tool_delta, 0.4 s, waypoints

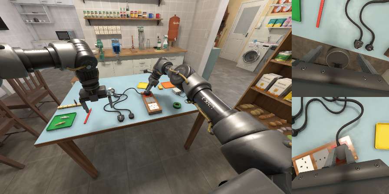R 10 423 670, -46 89 -4, -10 -1 99, 27. L -249 359 389, 0 100 0, 94 0 33, 110. Camera 496, 0 59 81, 100 0 0

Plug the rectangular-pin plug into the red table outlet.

R495498501503505482534 L498499499500500500500
